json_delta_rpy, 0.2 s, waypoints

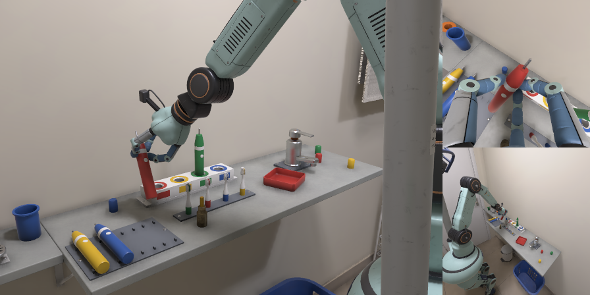R 538 221 160, 66 27 -70, 17 -96 -21, 19, tips 0 -28 146, 10 8 142, -9 8 142. Base. Camera -253 635 466, 73 -60 -31, -63 -78 1

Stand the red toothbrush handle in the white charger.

{"arm": {"position": {"x": 12.8, "y": -16.4, "z": 14.4}, "rotation": {"roll": 0.2, "pitch": -8.9, "yaw": -1.0}, "grip": 0.03, "thumb": {"thumb_x": 0.0, "thumb_y": 24.5, "thumb_z": -11.3}, "index": {"index_x": 2.0, "index_y": -16.0, "index_z": -3.0}, "middle": {"middle_x": -4.0, "middle_y": -15.0, "middle_z": -3.0}}, "base": {"forward": -0.1, "left": 0.1, "turn_left": 0.0}}
